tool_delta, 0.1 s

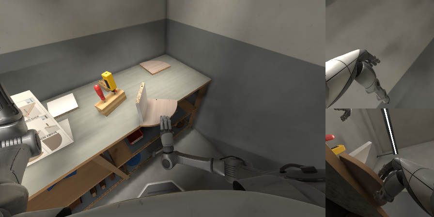R 2 577 376, -10 0 100, 0 -100 0, 45, tips 14 21 134, 25 81 136, 6 82 135, -12 82 131. L -566 114 446, -41 65 64, 11 73 -67, 104, tips 9 10 133, 25 -112 135, 7 -113 135, -11 -113 131. Base. Head -7 50. Camera 585, 0 77 64, 100 0 0

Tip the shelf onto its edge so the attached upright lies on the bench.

R501499527500500500499t499500500 L500500500500500500500t500500500m500500500 B500500500 E499500
